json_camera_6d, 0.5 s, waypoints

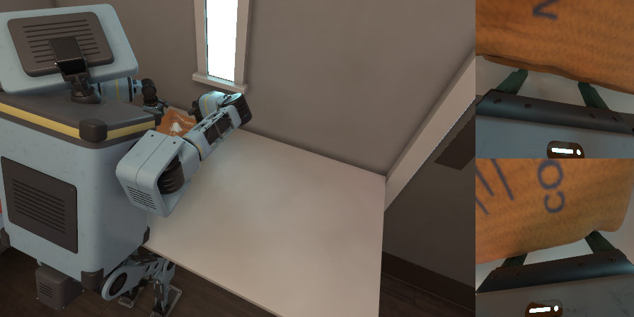R -169 -85 1287, -6 71 71, 46 -61 65, 100. L -440 -191 1376, -5 71 70, -47 60 -65, 99. Base. Camera 887, 5 -71 -70
{"right": {"position": [-0.169, -0.085, 1.287], "rotation": [-0.884, -0.364, 0.293, 0.464, -0.607, 0.645], "gripper": 0.100}, "left": {"position": [-0.440, -0.191, 1.376], "rotation": [0.884, 0.359, -0.300, -0.465, 0.602, -0.649], "gripper": 0.099}, "base": [0.000, 0.000, 0.000]}

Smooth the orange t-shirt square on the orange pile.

{"right": {"position": [-0.159, -0.086, 1.280], "rotation": [-0.884, -0.364, 0.294, 0.464, -0.607, 0.645], "gripper": 0.092}, "left": {"position": [-0.447, -0.197, 1.374], "rotation": [0.883, 0.359, -0.301, -0.466, 0.602, -0.649], "gripper": 0.092}, "base": [0.000, 0.000, 0.000]}
